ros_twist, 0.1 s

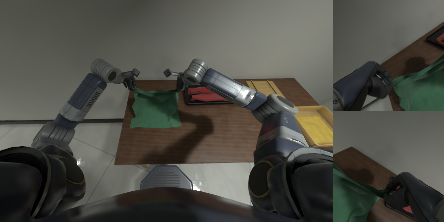R 557 -71 202, 0 10 -99, 100 0 -1, 1, tips 16 42 122, 21 56 124, 4 59 124, -13 55 122, -27 58 110. L 559 191 202, -1 -10 -99, -100 1 1, 0, tips 16 -42 122, 21 -56 124, 4 -58 124, -12 -55 121, -28 -56 110. Base. Head 0 57. Camera 104 1 672, 54 0 -84, 0 -100 0

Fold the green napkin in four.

right_twist: {linear: {x: 0.083, y: 0.006, z: -0.050}, angular: {x: 0.00, y: 0.00, z: 0.00}}
right_gripper: {position: 0.000}
right_thumb: {thumb_x: 0.000, thumb_y: 0.000, thumb_z: 0.000}
right_index: {index_x: 0.000, index_y: 0.000, index_z: 0.000}
right_middle: {middle_x: 0.000, middle_y: 0.000, middle_z: 0.000}
right_ring: {ring_x: 0.000, ring_y: 0.000, ring_z: 0.000}
right_little: {little_x: 0.000, little_y: 0.000, little_z: 0.000}
left_twist: {linear: {x: 0.080, y: 0.006, z: -0.051}, angular: {x: 0.00, y: 0.00, z: 0.00}}
left_gripper: {position: 0.000}
left_thumb: {thumb_x: 0.000, thumb_y: 0.000, thumb_z: 0.000}
left_index: {index_x: 0.000, index_y: 0.000, index_z: 0.000}
left_middle: {middle_x: 0.000, middle_y: 0.000, middle_z: 0.000}
left_ring: {ring_x: 0.000, ring_y: 0.000, ring_z: 0.000}
left_little: {little_x: 0.000, little_y: 0.000, little_z: 0.000}
cmd_vel: {linear: {x: 0.000, y: 0.000}, angular: {z: 0.00}}
head: {pan: 0.00, tilt: 0.00}
